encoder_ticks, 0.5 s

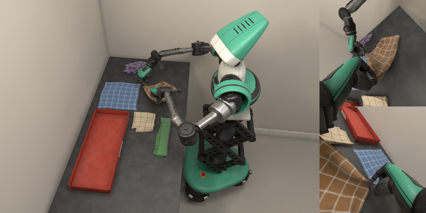R joints 52 43 -48 94 63 -61 -2, 569 -146 908, 1 5 -100, 78 62 4, 0, tips 16 40 123, 17 55 124, 7 45 63, -11 43 56, -22 42 51. L joints 77 48 -83 118 65 -50 4, 450 20 937, 17 1 -98, -39 92 -6, 0, tips 15 -37 124, 16 -53 126, 7 -45 65, -11 -42 58, -22 -41 52. Torso joints 276. Base. Camera 272 1253 2229, 9 -67 -74, -99 -13 0
2644,2541,1500,3115,2770,1357,2026,0,16,40,123,17,55,124,7,45,63,-11,43,56,-22,42,51,2928,2590,1104,3385,2784,1481,2089,0,15,-37,124,16,-53,126,7,-45,65,-11,-42,58,-22,-41,52,276,0,0,2048

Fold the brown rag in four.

2622,2605,1557,3195,2731,1355,2198,0,17,50,120,18,44,120,7,45,64,-11,43,56,-21,42,52,2991,2558,1149,3293,2945,1448,1874,0,16,-43,123,17,-46,123,7,-45,65,-11,-42,58,-21,-41,52,276,0,0,2048
